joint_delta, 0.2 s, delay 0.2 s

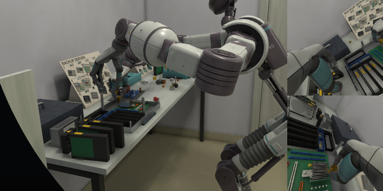R joints 115 26 -88 103 67 -52 21, 719 146 854, 5 3 -100, 50 86 6, 11, tips 20 36 153, 24 79 155, 9 55 87. L joints 144 93 -96 127 77 -71 35, 591 459 1016, 1 0 -100, -100 1 -1, 63, tips 22 -17 153, 30 -99 154, 6 -100 154. Torso joints 337. Base. Camera -33 1528 1325, 38 -88 -29, -92 -39 -4

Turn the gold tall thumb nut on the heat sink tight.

R500500500500499500501495t484505500i517496500m500500499 Lt500500500i500501500m500500500 B500500500
